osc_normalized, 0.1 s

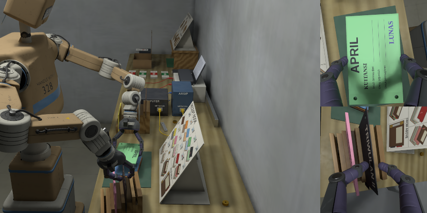R 413 -307 160, 33 43 -84, 94 -2 35, 18, tips 0 -18 146, 0 17 147. L 400 11 82, -5 -42 -90, -99 13 0, 99, tips 0 59 147, 0 -57 148. Base. Camera 510 -1379 859, 2 93 -37, 100 -1 2

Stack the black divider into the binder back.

[-0.001, 0.000, -0.018, 0.000, 0.000, 0.000, 0.71, 0.000, 0.000, 0.000, 0.000, 0.000, 0.000, -0.001, 0.000, -0.012, 0.000, 0.000, 0.000, -0.34, 0.000, 0.000, 0.000, 0.000, 0.000, 0.000, 0.000, 0.000, 0.000]
